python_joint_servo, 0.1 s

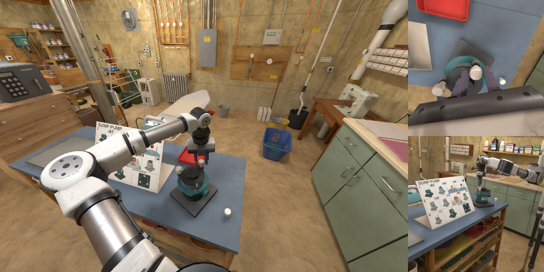R joints -58 102 84 110 76 91 -58, 698 8 175, 0 -1 -100, 8 -100 1, 35. Torso joints 669. Base. Camera 258 -1 628, 82 -1 -57, -1 -100 0
arm.servo_j([-1.008, 1.785, 1.458, 1.924, 1.323, 1.594, -1.016])
arm.gripper.move(0.035)
torso.move(0.669)
base.move(0.000, 0.000, 0.000)

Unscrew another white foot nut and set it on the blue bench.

arm.servo_j([-1.008, 1.746, 1.430, 1.928, 1.353, 1.631, -0.502])
